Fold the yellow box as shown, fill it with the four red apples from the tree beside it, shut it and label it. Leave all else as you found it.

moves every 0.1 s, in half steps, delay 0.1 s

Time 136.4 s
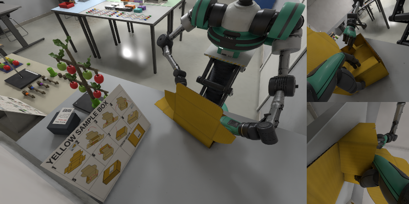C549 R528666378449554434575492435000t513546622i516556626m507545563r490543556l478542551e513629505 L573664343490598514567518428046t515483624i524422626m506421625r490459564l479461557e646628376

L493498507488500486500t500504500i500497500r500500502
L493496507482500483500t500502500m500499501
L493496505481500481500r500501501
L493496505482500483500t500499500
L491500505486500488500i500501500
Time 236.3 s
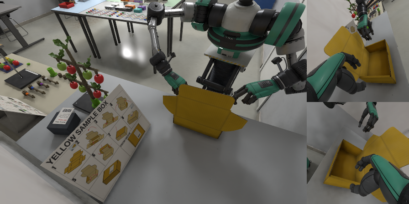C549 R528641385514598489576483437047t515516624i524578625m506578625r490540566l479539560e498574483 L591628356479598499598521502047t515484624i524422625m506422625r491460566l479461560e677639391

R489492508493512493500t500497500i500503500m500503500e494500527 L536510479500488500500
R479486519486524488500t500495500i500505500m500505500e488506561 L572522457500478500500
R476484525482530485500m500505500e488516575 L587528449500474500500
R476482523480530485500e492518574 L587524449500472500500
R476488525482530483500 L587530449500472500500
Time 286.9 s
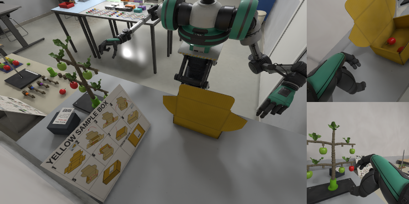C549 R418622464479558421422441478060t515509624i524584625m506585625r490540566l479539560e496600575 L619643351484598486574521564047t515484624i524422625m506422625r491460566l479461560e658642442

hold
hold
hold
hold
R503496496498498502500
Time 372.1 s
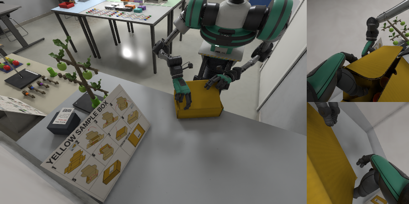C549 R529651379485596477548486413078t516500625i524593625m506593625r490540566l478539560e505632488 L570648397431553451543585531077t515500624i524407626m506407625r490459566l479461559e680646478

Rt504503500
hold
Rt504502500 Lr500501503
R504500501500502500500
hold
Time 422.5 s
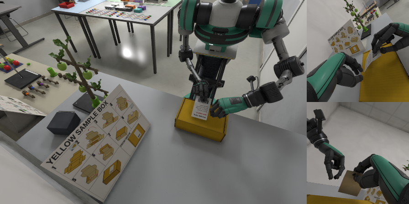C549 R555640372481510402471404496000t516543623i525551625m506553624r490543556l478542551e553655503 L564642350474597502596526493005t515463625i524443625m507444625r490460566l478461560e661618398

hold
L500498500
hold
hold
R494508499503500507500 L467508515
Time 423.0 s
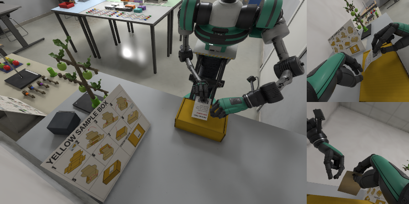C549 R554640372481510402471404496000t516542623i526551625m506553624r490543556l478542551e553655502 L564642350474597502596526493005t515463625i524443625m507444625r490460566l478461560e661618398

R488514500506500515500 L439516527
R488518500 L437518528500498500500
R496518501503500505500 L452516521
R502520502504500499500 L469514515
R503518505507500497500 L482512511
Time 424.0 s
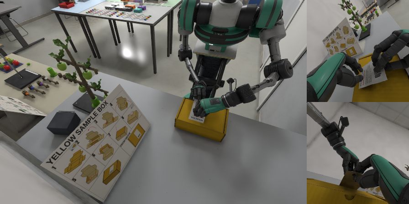C549 R553648373481519404475404486000t516542623i526551625m506553624r490543556l478542551e553655505 L548651357474597502596526494005t515463625i524443625m507444625r490460566l478461560e651622399

L502524500
L502518500
L502518500
Rt506524488i493483491 L500518502t500501500
Rt507528485i492481490m498482488
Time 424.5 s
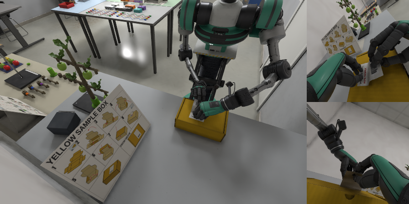C549 R553648373481519404475404486000t516542623i526550625m506553624r490543556l478542551e553655505 L548655357474596502596526494002t515461624i524443625m507444625r490460566l478461560e651624400

Rt507532482i492479488m498481486 L498516502t500503500
R500498500t508534481i493478488m498480486 Lt500504501
Lt499505501
Rt508533481i493478487 Lt499506502
Lt498507502
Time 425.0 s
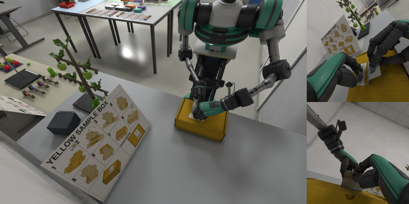C549 R553648373481519404475404486000t515542623i524550625m506552624r490543556l478542551e553655505 L548655357474597502596526494002t516460623i524443625m507444625r490460566l478461560e651624400

Lt498507502
Lt498508502
hold
Lt498509502
Lt498509503
Lt498510503
Rt507531484i494480489m498482488
Rt503515494i497491496m499491495 Lt497510502
Rt500499500i500501500m499500500 Lt497511502
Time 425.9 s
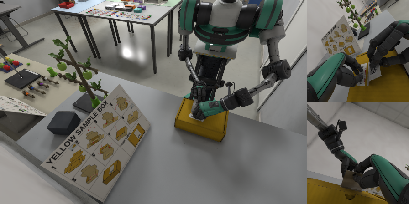C549 R553648373481519404475404486000t515542623i524550625m506552624r490543556l478542551e553655505 L548655357474596502596526494003t516461624i524443625m507444625r490460566l478461560e651624400

Rt500499500m500501500
Rt500498500i500501500m500502500 Lt497511502
Rt500499500i500502500m501502500 Lt497512502
Rt500497500i500504500m500504500 Lt498512503
Rt500489500i500512500m500510500r500498504l500499504
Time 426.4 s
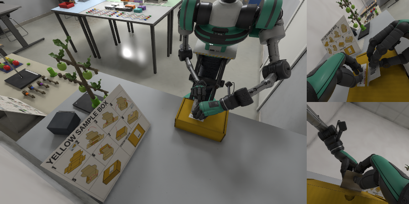C549 R553648373481519404475404486000t515539624i524552625m506555624r490543556l478542551e553655505 L548655358474596502596526494003t515462624i524443625m507444625r490460566l478461560e651624400

Rt500486500i500512500r500499503l500499503 Lt498512503
Rt501485500m500507501r500498507l501498506
Rt501489500i500504500r500499504l500500503 Lt498513502
Rt502493501r500500504l500500503
Rm500501500r500500502l500500502
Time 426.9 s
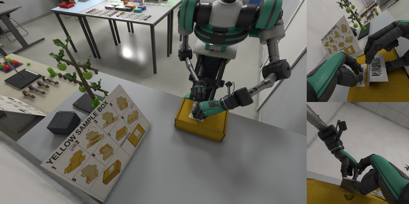C549 R553648373481519404475404486026t514524623i524565625m506565625r490541562l478540556e553655505 L548655358474596502596526494004t515462625i524443625m507444625r490460566l478461560e651624400

Rt503499501r500500502 Lt498513502
Rt502502500r500500502
Rt501504500r500500502l500500501
Rt500504500r500499501 Lt498514502
Rt500505500r500499501
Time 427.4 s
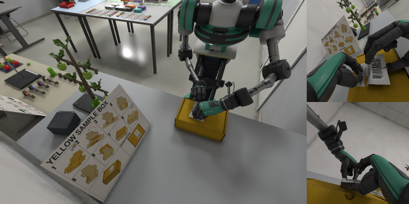C549 R553648373481519404475404486028t516523624i524566625m506566625r490541566l478540559e553655505 L548655358474596502596526494004t515463624i524443625m507444625r490460566l478461560e651624400

Rl501499501 Lt498514503
R503500507t499503500
R507500517
R510498528t499502500
R511496534
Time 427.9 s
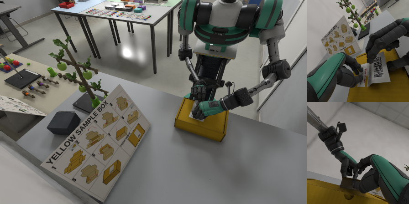C549 R554648375481519404475404486024t516527624i524566625m506566625r490540566l479539560e553655507 L548655358474596502596527494004t515463624i524443625m507444625r490460566l478461560e650624400

R506484550
R500472567t499500500
R497476554
R499488522t500499500
Lt498514502
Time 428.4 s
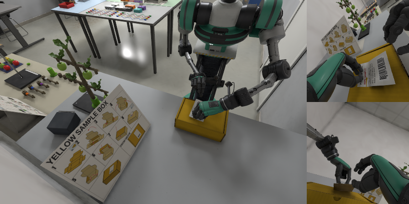C549 R555643389481519404475404486023t515528624i524566625m506566625r490540566l479539560e554653521 L548655358474596502596527494005t515463624i524443625m507444625r490460566l478461560e650624400

hold
hold
hold
hold
R498502498
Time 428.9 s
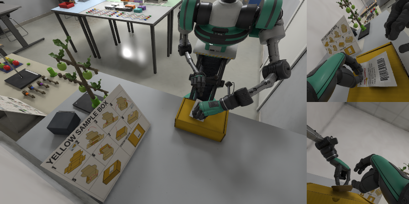C549 R555643389481519404475404486023t515527624i524566625m506566625r490540566l479539560e554653521 L548655358474596502596527494005t515463624i524443625m507444625r490460566l478461560e650624400

hold
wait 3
Lt498513502
hold
hold
Rt500498500i500504501m500501500
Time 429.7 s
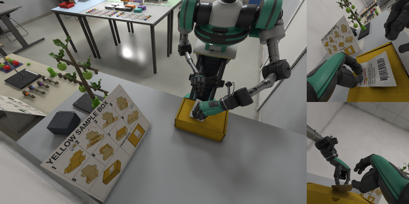C549 R555643389481519404475404486023t515527624i524566625m506566625r490540566l479539560e554653521 L548655358474596502596526494005t515463624i524443625m507444625r490460566l478461560e650624400

Rt500488502i500515503m500509502r500499506l500500502 Lt499512503
Rt500474502i499529502m499523503r499505531l501497517
Rt500467499i498530499m498529502r497535553l498514542
Rt500472497i497525496m498529499r494557548l493548545
Rm499520497r495556524l490564525
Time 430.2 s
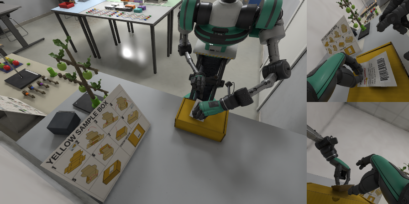C549 R555643389481519404475404486087t515495625i522600626m505596628r485568619l477552602e554653521 L548655358474596502596527494004t515463624i524443625m507444625r490460566l478461560e651624400

Rr502533504l494546504
Rr503516498l500523493
Rr503509498l501509496
Rl501506497 Lt498512502
hold
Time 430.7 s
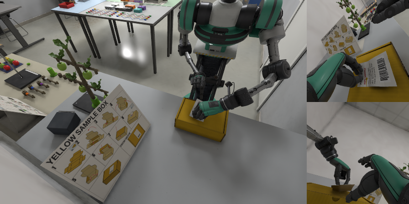C549 R555643389481519404475404486096t515488623i521606624m504606625r488605622l472603603e554653521 L548655358474596502596526494004t515463624i524443625m507444625r490460566l478461560e650624400

Re483502495
Re463504490
Re454504487
Rt500505501i500499500m500498500r500498500l500499500e452504486 Lt498513502i500499500m500498500
R474486510504506490500t500511501i500494501m500493500r500492500l500495503e472498508 L502500498t499516502i500496500m500496500
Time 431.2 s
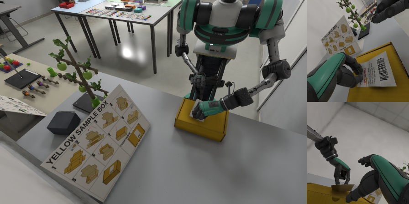C549 R555643389481519404475404486096t515489623i521605624m504606625r488606621l472604603e545654519 L548655358474596502596526494005t515463624i524443625m507443625r490460566l478461560e651624400

R441466527508512477500t500516501i500489501m500487500r500487500l500492504e492492535 L502480498t499517502
R424454534509516467500t500514500i500486500m500487500r500487500e501488543 L500476502497508493500
R422452534510518465500t500512500i500488500m500488500r500487500l500493503e501490533 L495484507496516487500t500499500
R428456523510518465500t500513500i500488500m500488500r500487500l500493503e502496512 L491492509495522481500t501491499
R438462506511518467500t500507500i500487500m500488500r500488500l500490502e502502490 L489498508495524479500t501489498
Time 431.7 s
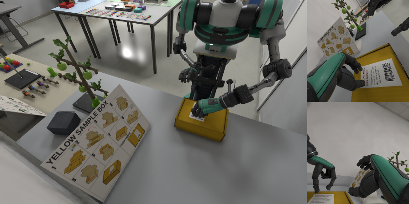C549 R539633396476531408451414484066t515508624i521589625m504590625r488589621l472594607e544652526 L548652358481598502597519486022t514477626i524439625m507440625r490460566l478461560e648621398

R444462497511518467500t500506500i500488500m500488500r500489500l500487501e497508471 L489498508495522479500
R444462495510518465500t500503500i500495500m500495500r500495500l500488500e484510459 L491498509495522479500t500496499
R446464497510516465500t500503500i500497500m500495500r500496500l500495500e474510449 L493500509495524479500
R446464497509516467500t500503500l500497500e467508442 L490498511495522479500
R444464497511518467500t500503500i500497500m500499500e468506432 L493512507496516485500
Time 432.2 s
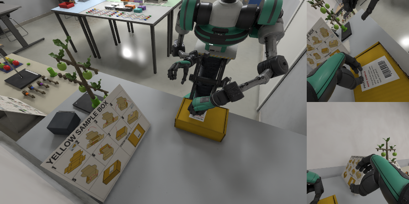C549 R524624397475546415424436487045t515516624i521576625m504577625r488576621l472579609e541654519 L546652361500600499593500464013t515467624i524439625m507440625r490460566l478461560e637613395

R444464497512518465500t500499500i501500500m499500500e477502426 L496532501
R448464496512516465500t500504500i500498500m500499500e474498421 L500532500
R448464496509516467500t500501500i500501500m500499500e461490415
R446462495509516467500t500501500e451482411 L502496500
R444464493512518465500i500501500e462474407 L502482500
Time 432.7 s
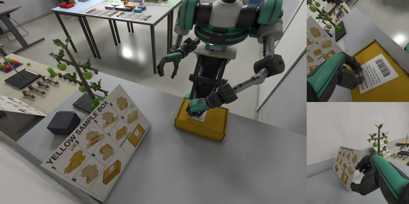C549 R509615396480561423407464495040t515519624i521575625m504575625r488575621l472578609e532653499 L545656361504600498591495460012t515467624i524440625m507440625r490460566l478461560e632612396

R454464487512518465500e486470399 L528478513503500507500
R467462479511516467500e515468393 L566486531506500515500
R476462472511516467500e526462391 L566510529506500513500
R479462468509516467500 L534526514
R479476478508512477500 L505528505
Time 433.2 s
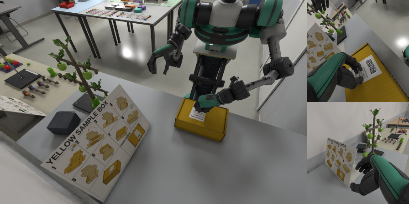C549 R500605391491573432400495508041t515519624i521575625m504575625r488575621l472578609e530645472 L555654366497600500591503460012t515467624i524439625m507440625r490460566l478461560e646617396

R485492492504506490500 L496514501502500500500
L498498502
R500500500 L500484502
L482478509497500493500t500498500
L462486520494500485500t500499500
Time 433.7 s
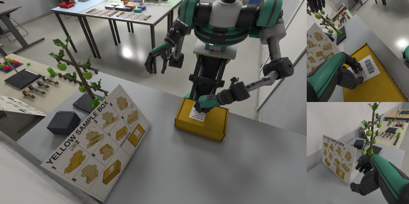C549 R497604389494575434401502511041t515519624i521575625m504575625r488575621l472578609e530640463 L554653367498600500591502460013t515467624i524439625m507440625r490460566l478461560e646617396

L462506520494500487500
L482524509497500493500
L498524502
hold
L502498498
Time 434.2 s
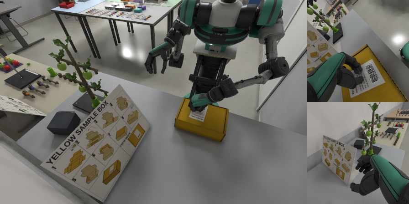C549 R497603389494575434401502511041t515519624i521575625m504575625r488575621l472578609e530640463 L549656369504600498591495460012t515467624i524440625m507440625r490460566l478461560e640616396

L502484500m499499501
L513478522e527496496
L530486553
L530508553
L514526527
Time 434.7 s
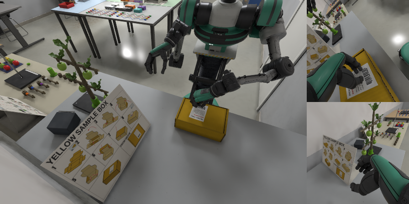C549 R497604389494575434401502511041t515519624i521575625m504575625r488575621l472578609e530640463 L553653376505600497591495460012t515467624i524439625m506439626r490460566l478461560e646617396

L501526504
hold
L500498498m501499500
L503484496
L516478488503500507500
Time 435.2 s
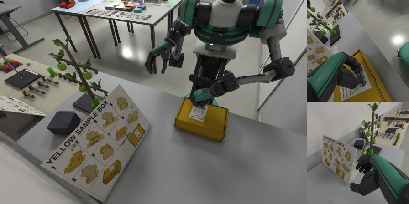C549 R497604389494575434401502511041t515519624i521575625m504575625r488575621l472578609e530640463 L554655378505600498591495459012t515467624i524439625m506440625r490460566l478461560e649619397

L538484480506500515500
L537506482506500513500
L520526491
L502526498
hold
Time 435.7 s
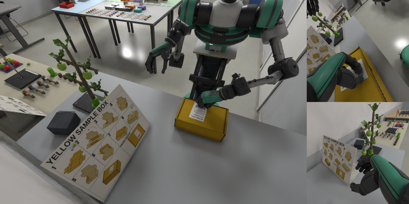C549 R498603389494575434401502511041t515519624i521575625m504575625r488575621l472578609e530640463 L560656374497600501591504459012t515467624i524439625m507439625r490460566l478461560e655620398

L498500502
L500484502
L506454499502498502500
L517424495501496504500
L543424487501490506500
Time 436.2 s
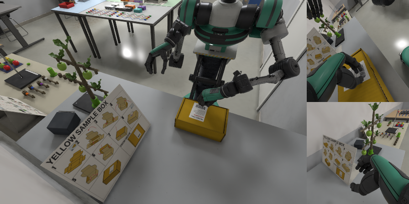C549 R497604389494575434401502511041t515519624i521575625m504575625r488575621l472578609e530640463 L560650374496600502592504460012t515467624i524439625m507439625r490460566l478461560e656619398

L572440479502482511500
L592454472504478513500e594488517
L596458471504478515500e596484523
L594458470504480515500
L592456472504480513500
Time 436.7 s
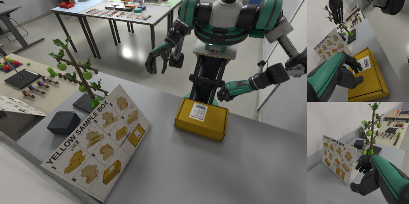C549 R497604389494575434401502511041t515519624i521575625m504575625r488575621l472578609e530640463 L581635367485599502596516477012t515467624i524439625m507439625r490460566l478461560e675615400

L591458474504478513500
L589458474504478513500
L564470480505486509500
L528488492
hold
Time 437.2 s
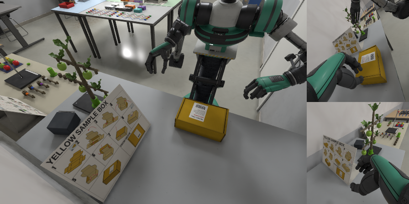C549 R498603389494575434401502511041t515519624i521575625m504575625r488575621l472578609e530640463 L601625361474596502596526493012t515467624i524439625m507439625r490460566l478461560e694609409

L498500500500500500500
hold
L500500500
hold
hold
